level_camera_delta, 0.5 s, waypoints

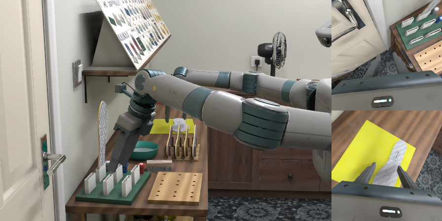R 46 588 2414, -8 88 47, 94 -9 33, 81. L -135 454 1331, -37 91 18, 45 0 89, 46. Base. Camera 1446, 0 22 98, 100 1 0

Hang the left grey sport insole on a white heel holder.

R525518556502530511500 L500500500 B500500500
